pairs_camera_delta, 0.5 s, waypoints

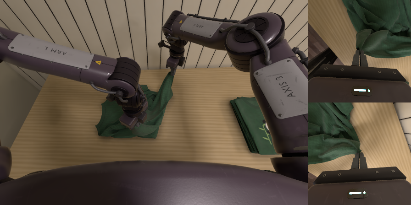R 105 -165 720, 0 52 85, 50 -74 45, 2. L -70 88 549, 0 53 85, 51 -73 45, 2. Base. Head 0 58. Camera 736, 0 -53 -85

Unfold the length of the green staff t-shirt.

R: position x=-2 y=+0 z=+0 rotation rx=-0.1 ry=+0.2 rz=+0.4 grip=-1 | L: position x=-2 y=+0 z=+0 rotation rx=-0.3 ry=+0.3 rz=+0.4 grip=-2 | base forward=-1 left=-24 turn_left=+0.8 | head pan=-0.1 tilt=-0.1
